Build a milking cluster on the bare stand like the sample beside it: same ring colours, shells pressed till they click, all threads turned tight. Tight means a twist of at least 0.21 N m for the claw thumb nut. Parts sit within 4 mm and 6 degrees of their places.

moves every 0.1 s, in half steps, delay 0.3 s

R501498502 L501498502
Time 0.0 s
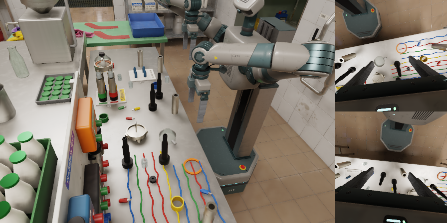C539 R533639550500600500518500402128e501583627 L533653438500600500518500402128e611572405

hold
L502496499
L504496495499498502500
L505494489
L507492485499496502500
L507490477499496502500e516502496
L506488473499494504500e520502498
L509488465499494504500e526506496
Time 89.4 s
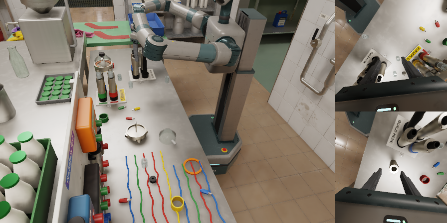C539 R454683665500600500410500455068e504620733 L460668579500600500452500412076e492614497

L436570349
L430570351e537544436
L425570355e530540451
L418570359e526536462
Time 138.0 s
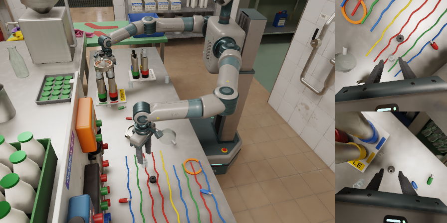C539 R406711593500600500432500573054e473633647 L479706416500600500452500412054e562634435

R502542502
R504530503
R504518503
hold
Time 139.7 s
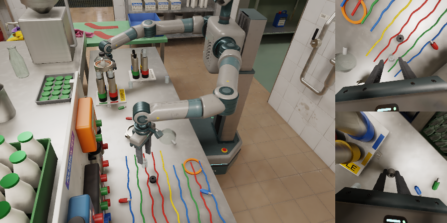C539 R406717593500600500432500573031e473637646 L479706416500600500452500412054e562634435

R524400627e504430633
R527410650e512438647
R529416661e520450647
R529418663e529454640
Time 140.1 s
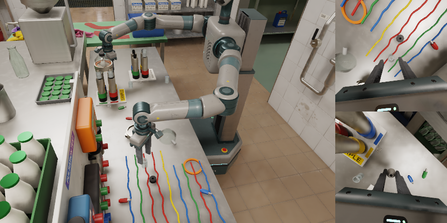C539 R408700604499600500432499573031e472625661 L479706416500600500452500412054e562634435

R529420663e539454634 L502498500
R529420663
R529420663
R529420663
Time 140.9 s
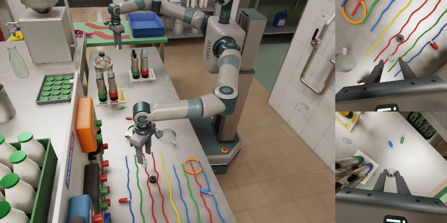C539 R416675655500600500432500573031e486610705 L479706416500600500452500412054e562634435

R523440623
R518452595
R512468564
hold
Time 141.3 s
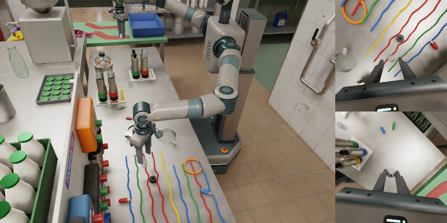C539 R420663678500600499432500573031e495607719 L479706416500600500452500412054e562634435

hold
hold
hold
L502512502
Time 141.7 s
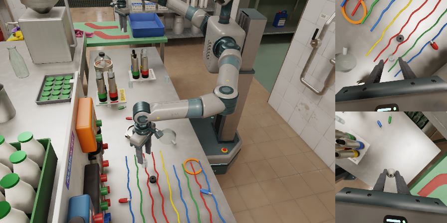C539 R421659686500600500432500573031e497606722 L479706416500600500452500412054e562634435

L502528502
L502542500
L502548500
L502540500
L502530502
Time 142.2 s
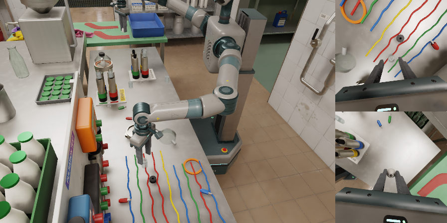C539 R421659686500600500432500573031e497606722 L479710416500600500452500412054e562635435

L500516502
L500506502500500500470
hold
L502498500
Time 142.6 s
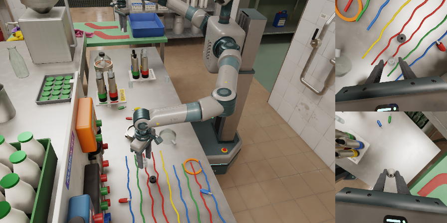C539 R421659686500600500432500573031e497606722 L479716416500600500452500412054e561637435

hold
L502494500
L502480502
L501458504
L503424517
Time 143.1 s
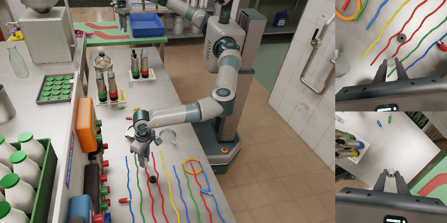C539 R421659686500600500432500573031e497606722 L478716416500600500452500412028e561637435

L502400539
Re495504495 L503402586e513472496
Re495496493 L506420634e509476498
L507440671e500482500
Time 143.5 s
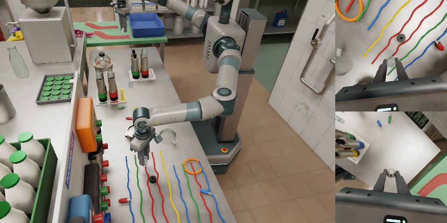C539 R421659686500600500432500573031e497606722 L478707418500600500452500412028e562635435

L508452687e487488504
L509456693e472492507
L509458693e457490512
L508460695e442488517
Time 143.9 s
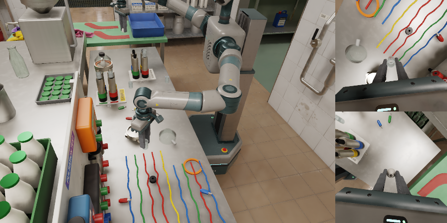C539 R421659686500600500432500573031e497605722 L479696441500600499452499412028e564631434

L506460695e428484522
L504460695e410484531
L502460694e394482542
L496458695e382478552
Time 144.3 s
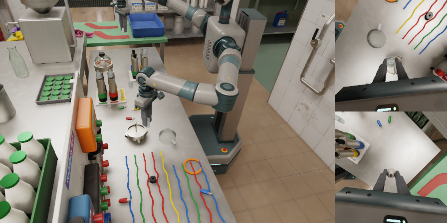C539 R421659686500600500432500573031e497605722 L479690467499600499452499412028e557629436

L492460696e368472568
L486460695e362470581
L482460694e359468594
L476458691e360462609
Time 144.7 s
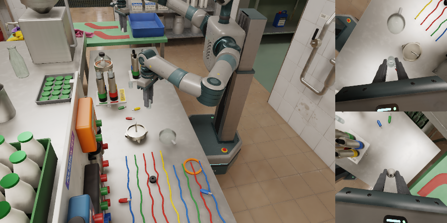C539 R421659686500600500432500573031e497605722 L479683502500600499452499412028e540626444

L472458690
L467458687
L463460686
L457460685
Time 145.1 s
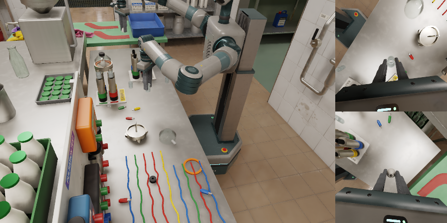C539 R421659686500600500432500573031e498605722 L475677532500600499452500412028e518620460

L453460684e400464664
L449458684e414464668
L446458681e427464675
L444460681e440468678
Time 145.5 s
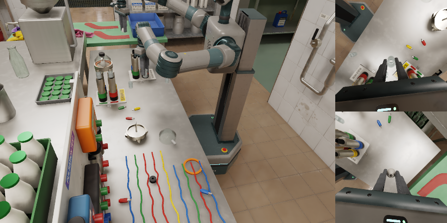C539 R421660686500600500432500573031e498605722 L469671558501600499452500412028e499614484

L440460678
L442462670
L444464660
L449466645
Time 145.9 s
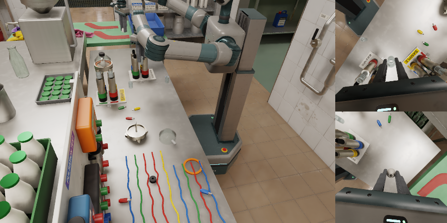C539 R421660687500600500432500573031e498605722 L459664591501600499452500412028e488608512

L454470630
L462478611
L467492593
L474512568
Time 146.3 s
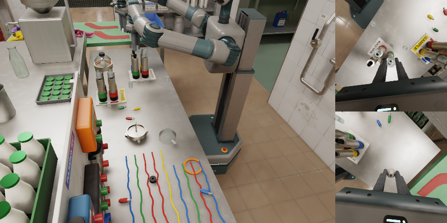C539 R421660687500600500432500573031e498605722 L451660613501600500452500412028e485605540

L483528544e505514556
L490534520e500516531
L496528507
L500516500
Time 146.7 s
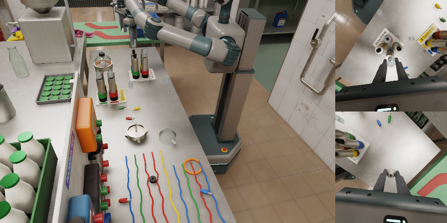C539 R421660687500600500432500573031e498605722 L446660629501600500452500412028e486606555

hold
hold
hold
hold
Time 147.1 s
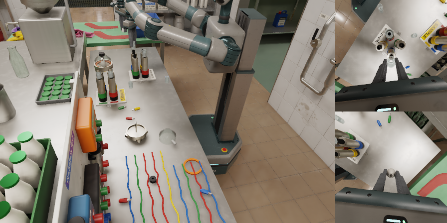C539 R421659686500600500432500573031e498605722 L445664630500600500452500412028e486608556

L502498498
L502500498
L503508496
L503520496
L503530496
L503534496
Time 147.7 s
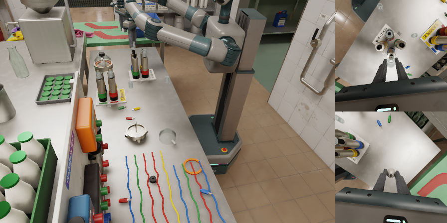C539 R421660687500600500432500573031e498605722 L445665630500600500452500412028e486608556

L503530496
L502522498
L502514498
hold
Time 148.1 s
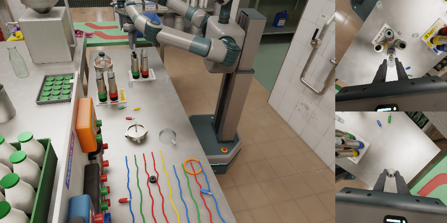C539 R421660686500600500432500573031e498605722 L445669630500600500452500412028e485611555

hold
hold
hold
hold
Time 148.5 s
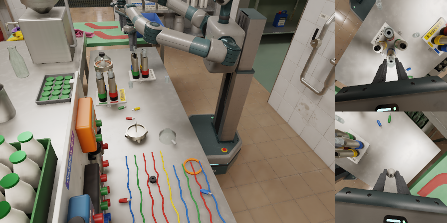C539 R421660686500600500432500573031e498605722 L445671630500600500452500412028e485612555

hold
L503498495
hold
L505498495
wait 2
L503498496
hold
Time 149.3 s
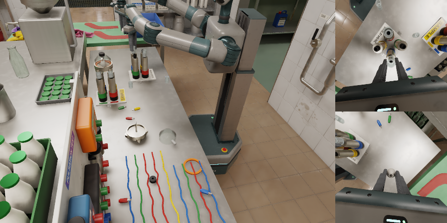C539 R421660686500600500432500573031e498605722 L445671630500600500452500412028e485612554

L503498496500500500512
hold
L502492498
L502478498
